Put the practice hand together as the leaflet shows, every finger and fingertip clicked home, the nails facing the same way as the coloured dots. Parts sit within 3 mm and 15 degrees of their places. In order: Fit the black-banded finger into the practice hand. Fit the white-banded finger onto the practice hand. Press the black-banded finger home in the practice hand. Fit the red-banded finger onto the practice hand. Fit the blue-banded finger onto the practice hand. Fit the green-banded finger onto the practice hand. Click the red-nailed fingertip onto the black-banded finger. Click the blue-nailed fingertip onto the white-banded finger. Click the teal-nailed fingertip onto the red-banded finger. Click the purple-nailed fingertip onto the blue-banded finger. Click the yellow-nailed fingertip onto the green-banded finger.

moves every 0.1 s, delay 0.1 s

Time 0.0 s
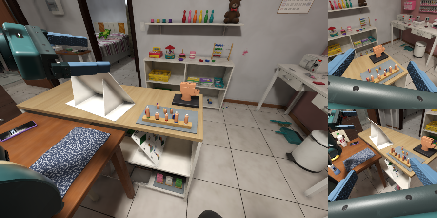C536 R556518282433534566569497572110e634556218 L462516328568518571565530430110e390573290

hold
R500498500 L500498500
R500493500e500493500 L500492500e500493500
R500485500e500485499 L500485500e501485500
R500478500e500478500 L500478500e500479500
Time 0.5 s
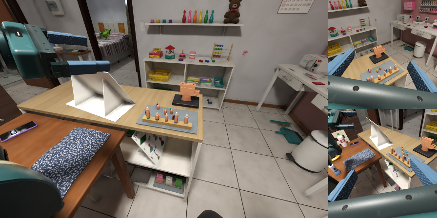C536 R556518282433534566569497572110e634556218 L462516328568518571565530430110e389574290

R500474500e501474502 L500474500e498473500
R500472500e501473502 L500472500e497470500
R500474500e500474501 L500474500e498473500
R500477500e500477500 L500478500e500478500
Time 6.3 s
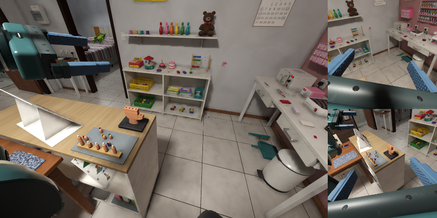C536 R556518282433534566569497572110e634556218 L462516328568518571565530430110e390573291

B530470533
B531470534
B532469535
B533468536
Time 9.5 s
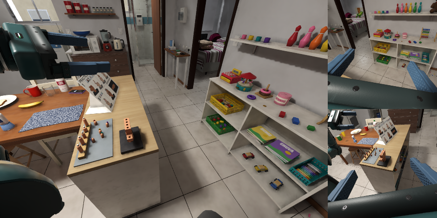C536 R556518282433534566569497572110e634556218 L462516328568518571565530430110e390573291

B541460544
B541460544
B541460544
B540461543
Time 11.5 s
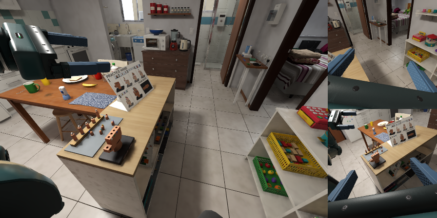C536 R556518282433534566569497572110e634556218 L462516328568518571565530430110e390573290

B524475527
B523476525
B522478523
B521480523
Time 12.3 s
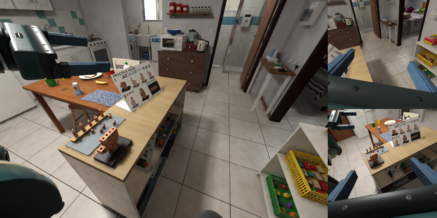C536 R556518282433534566569497572110e634556218 L462516328568518571565530430110e390573290

B514486515
B513487514
B512489513
B510490511
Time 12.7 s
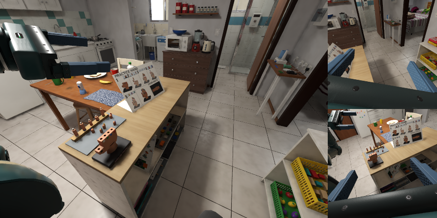C536 R556518282433534566569497572110e634556218 L462516328568518571565530430110e390573290

B508492509
B506493507
B505494506
B504495505
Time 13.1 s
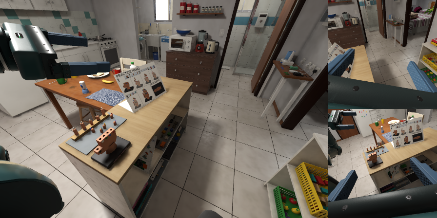C536 R556518282433534566569497572110e634556218 L462516328568518571565530430110e390573290

B503497503
hold
hold
hold
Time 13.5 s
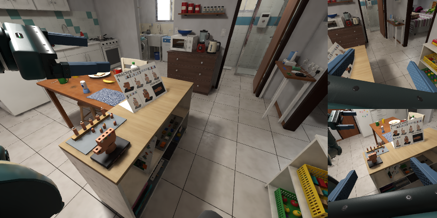C536 R556518282433534566569497572110e634556218 L462516328568518571565530430110e390573290

hold
hold
B501500501
B504497505
B510493511
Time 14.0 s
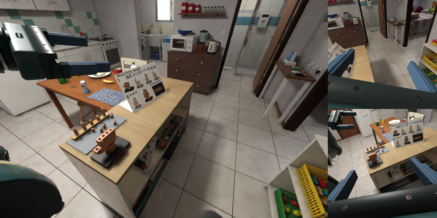C536 R556518282433534566569497572110e634556218 L462516328568518571565530430110e390573291

B517489519
B524486527
B530482535
B535478541
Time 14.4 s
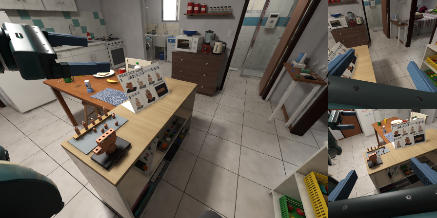C536 R556518282433534566570497572110e634556218 L462516328568518571565530430110e390573291

B540475547
B546472552
B551470558
B554469562
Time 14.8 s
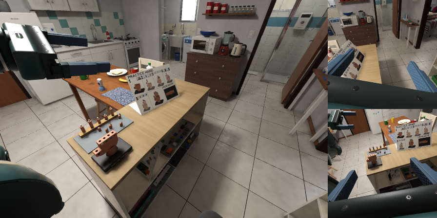C536 R556518282433534566570497572110e634556219 L462516328568518571565530430110e390573291

B557467565
B560465568
B562464570
B563464571
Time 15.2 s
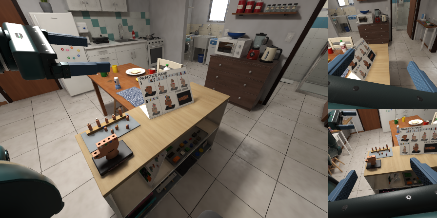C536 R556518282433534566569497572110e634556218 L462516328568518571565530430110e390573291

B563465571
B562465571
B560465569
B559466567
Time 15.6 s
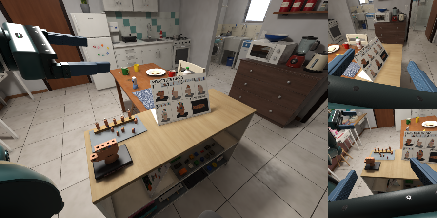C536 R556518282433534566569497572110e634556218 L462516328568518571565530430110e389573290

B556467563
B552470559
B548471555
B544474551
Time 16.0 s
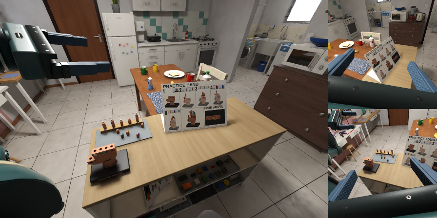C536 R556518282433534566569497572110e634556218 L462516328568518571565530430110e389573290

B538477544
B533480538
B526484530
B520487523
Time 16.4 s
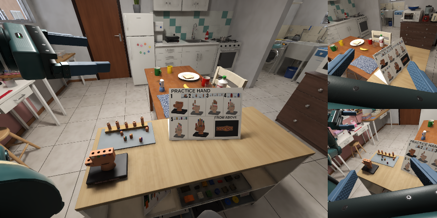C536 R556518282433534566569497572110e634556218 L462516328568518571565530430110e389573290

B513491516
B507495509
hold
hold
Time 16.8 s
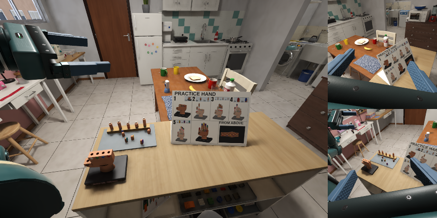C536 R556518282433534566569497572110e633556218 L462516328568519571565530430110e389573290

hold
hold
hold
hold
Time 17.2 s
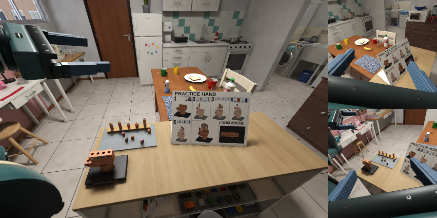C536 R556518282433534566569497572110e634556218 L462516328568518571565530430110e390573290

L501500501499500500500
L503501502
L505502503497501500500e501498504
L506504505496501500500e503498506
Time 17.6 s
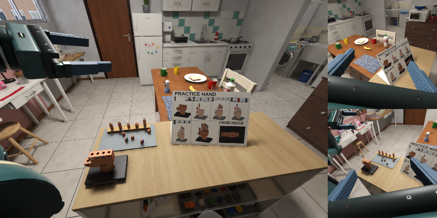C536 R556518282433534566569497572110e634556218 L463516328568519571565529430110e389572290

L508505507495501500500e502496506
L509506508494501500500e501495505
L511507508493501500500e501493506
L512509509492500500500e501492507
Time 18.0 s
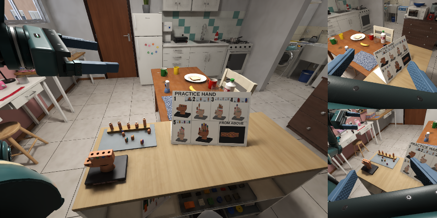C536 R556518282433534566570497572110e634556218 L466519331569525568564523426110e390571293

L513511511491500500500e501492507
L514512513491500501500e502490508
L514515513490499502500e502489508
L514517514489498502500
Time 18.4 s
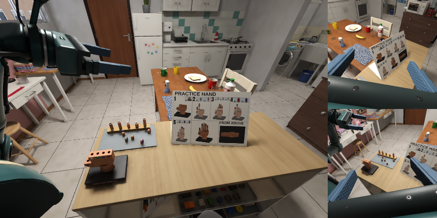C536 R556518282433534566570497572110e634556218 L472523336569534564564514424110e391567296

L513519515489497502500
L512521516488496503500e500486507
L510524516488495504500e500485506
L508526516488494504500e500485505
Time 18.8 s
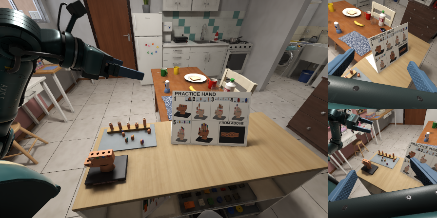C536 R556518282433534566570497572110e634556218 L477532343564547560567504426110e391562299

L505528517488493504500e500487504
L502530518488492505500e498486503
L499531518489491505500e500485503
L496532518490489505500e499486502
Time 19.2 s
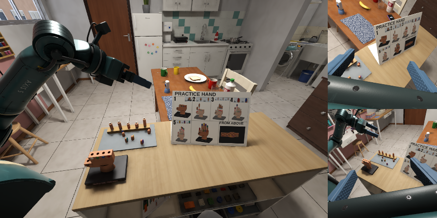C536 R556518282433534566570497572110e634556218 L479543350555561557574496433110e391556301

L492533517490488506500e498485501
L488533517490488506500e499487501
L485532516491488506500e497488499
L483532515492488506500e499489500
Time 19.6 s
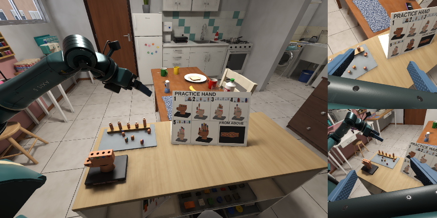C536 R556518282433534566570497572110e634556218 L475557358540573555585493448110e391550302

L480531514493487506500e498489499
L478530513494487506500e497491498
L477527511494488505500e498491498
L476525510495488505500e496491497
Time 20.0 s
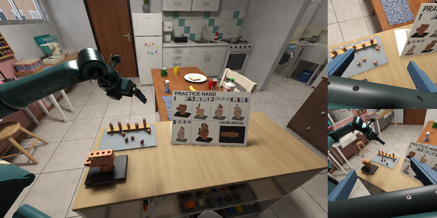C536 R556518282433534566569497572110e634556218 L465571364522582553594496467110e390545301

L476523508496489505500e497493497
L477521507496490505500e497495498
L478519505496491504500e498495499
L480516504497491503500e498496498
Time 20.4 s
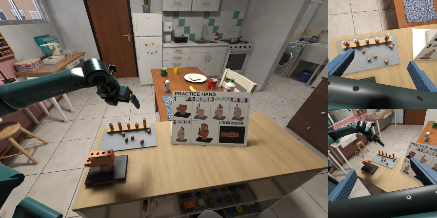C536 R556518282433534566569497572110e634556218 L457579367510586550598500480110e389543300

L483514503498493503500e498497499
L485511503499494503500e499497499
L488509502499495502500e499498499
L492506501499497501500e499498499
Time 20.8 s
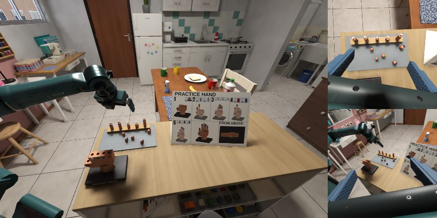C536 R556518282433534566570497572110e634556218 L450585368502587549599504490110e388542299

Re500500501 L495503500499499501500e500498499
L498501500
hold
hold
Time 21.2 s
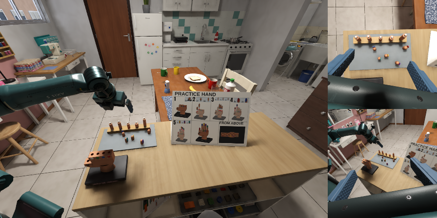C536 R556518282433534566569497572110e634556218 L448586368500588548600504492110e388541299

hold
L504512509501500500460
L508526518501501499460
L511541527501502498460
L513548532502503498460
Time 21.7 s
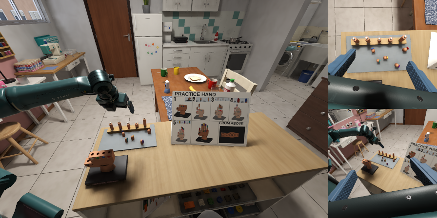C536 R556518282433534566570497572110e634556218 L450591372501588548600504491101e390543301

L515551533503504497460
L515550533503504497460
L512545529503503498463e522516517
L510538524502502498500e521513515
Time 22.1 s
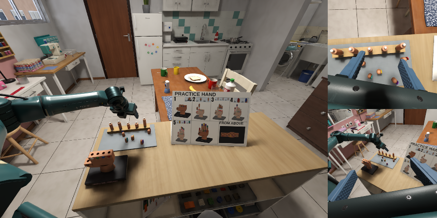C536 R556518282433534566570497572110e634556218 L455611385506586550599501487065e398550309

L508528518502501499500
L505520512
L503511507
hold
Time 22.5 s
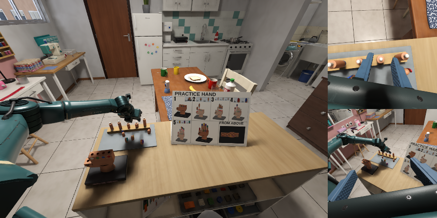C536 R556518282433534566570497572110e634556218 L459624393508585552599500485037e405554314

hold
hold
hold
L499509500500501499500
L499519500
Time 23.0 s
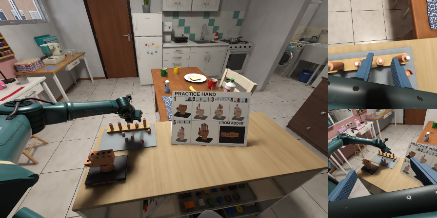C536 R556518282433534566570497572110e634556218 L459625394508585552599500485037e406555314

L499524499
L500522500500501500500
L500517500
L499512500500500500463
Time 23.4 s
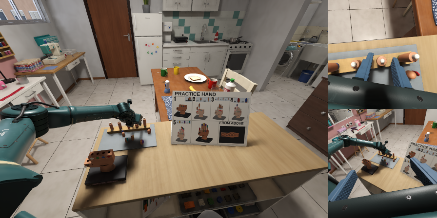C536 R556518282433534566569497572110e634556218 L459633394509585552599499484037e407559314

L500506500
hold
hold
hold
